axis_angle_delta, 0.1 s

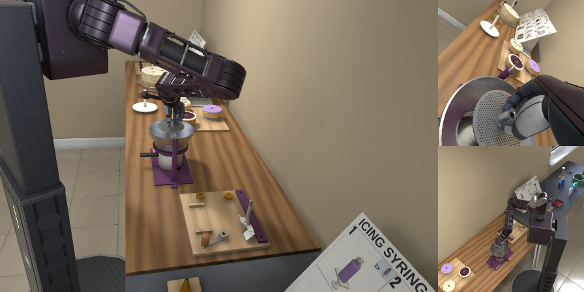R 368 -11 189, 2 -2 -100, 74 67 1, 11, tips 13 28 104, 18 51 105, 4 52 105, -11 47 102, -24 48 92. Base. Camera -274 -898 707, 63 61 -48, 73 -67 10

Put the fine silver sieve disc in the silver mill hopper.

position: 0.2 -0.1 -1.2; gripper: 0.0; thumb: 0.1 1.0 -0.3; index: -0.1 -0.5 -0.2; middle: 0.0 -0.4 -0.2; ring: 0.0 0.0 0.0; little: 0.0 0.0 0.0
base: 0.0 0.0 0.0
